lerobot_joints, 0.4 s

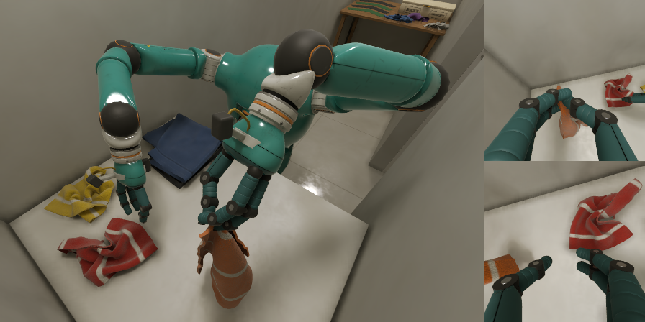R joints 136 54 -93 78 -80 67 -22, 675 -90 984, 39 16 -91, -21 -94 -26, 36, tips 0 -27 146, 12 26 146, -12 26 146. L joints 155 66 -97 80 -84 64 -68, 688 157 1209, 74 -18 -65, -37 -91 -18, 0, tips 0 5 144, 12 2 144, -12 -8 147. Torso joints 366. Base. Camera 796 250 1490, -59 -28 -76, -45 89 2
{"right_j1.pos": 135.5, "right_j2.pos": 54.4, "right_j3.pos": -93.3, "right_j4.pos": 77.8, "right_j5.pos": -79.6, "right_j6.pos": 67.4, "right_j7.pos": -21.9, "right_grip.pos": 29, "right_thumb_x.pos": 0.0, "right_thumb_y.pos": -27.2, "right_thumb_z.pos": 145.6, "right_index_x.pos": 11.5, "right_index_y.pos": 25.8, "right_index_z.pos": 146.2, "right_middle_x.pos": -11.5, "right_middle_y.pos": 26.1, "right_middle_z.pos": 146.4, "left_j1.pos": 155.3, "left_j2.pos": 66.5, "left_j3.pos": -96.9, "left_j4.pos": 79.6, "left_j5.pos": -83.7, "left_j6.pos": 63.8, "left_j7.pos": -68.2, "left_grip.pos": 0, "left_thumb_x.pos": 0.0, "left_thumb_y.pos": 5.1, "left_thumb_z.pos": 144.1, "left_index_x.pos": 11.5, "left_index_y.pos": 2.4, "left_index_z.pos": 143.6, "left_middle_x.pos": -11.5, "left_middle_y.pos": -7.9, "left_middle_z.pos": 147.0, "t1.pos": 365.6, "forward.pos": 0.0, "left.pos": 0.0, "turn_left.pos": 0.0}

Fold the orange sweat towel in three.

{"right_j1.pos": 135.2, "right_j2.pos": 56.8, "right_j3.pos": -93.0, "right_j4.pos": 81.1, "right_j5.pos": -80.4, "right_j6.pos": 66.3, "right_j7.pos": -25.9, "right_grip.pos": 28, "right_thumb_x.pos": 0.0, "right_thumb_y.pos": -27.6, "right_thumb_z.pos": 145.8, "right_index_x.pos": 11.5, "right_index_y.pos": 25.4, "right_index_z.pos": 146.2, "right_middle_x.pos": -11.5, "right_middle_y.pos": 26.5, "right_middle_z.pos": 146.2, "left_j1.pos": 154.7, "left_j2.pos": 66.8, "left_j3.pos": -92.2, "left_j4.pos": 78.9, "left_j5.pos": -86.3, "left_j6.pos": 65.5, "left_j7.pos": -66.9, "left_grip.pos": 0, "left_thumb_x.pos": 0.0, "left_thumb_y.pos": -19.7, "left_thumb_z.pos": 128.2, "left_index_x.pos": 11.5, "left_index_y.pos": 16.4, "left_index_z.pos": 134.8, "left_middle_x.pos": -11.5, "left_middle_y.pos": 15.4, "left_middle_z.pos": 134.6, "t1.pos": 365.9, "forward.pos": 0.0, "left.pos": 0.0, "turn_left.pos": 0.0}
